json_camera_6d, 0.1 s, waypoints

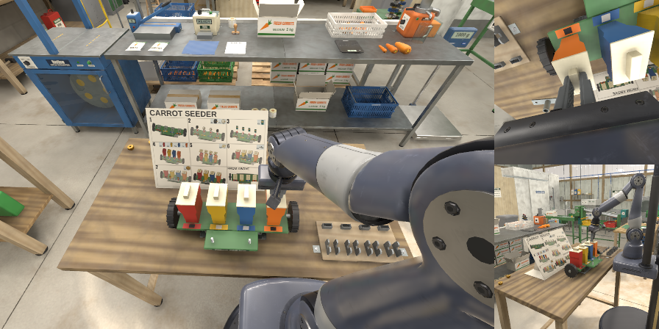R 83 82 624, 1 52 86, -100 -3 2, 13. Base. Camera 716, 0 -65 -76
{"arm": {"position": [0.083, 0.082, 0.624], "rotation": [-0.036, 0.856, -0.516, -0.999, -0.027, 0.024], "gripper": 0.013}, "base": [0.000, 0.000, 0.000]}

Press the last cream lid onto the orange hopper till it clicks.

{"arm": {"position": [0.084, 0.089, 0.633], "rotation": [-0.036, 0.856, -0.516, -0.999, -0.027, 0.025], "gripper": 0.000}, "base": [0.000, -0.001, 0.000]}
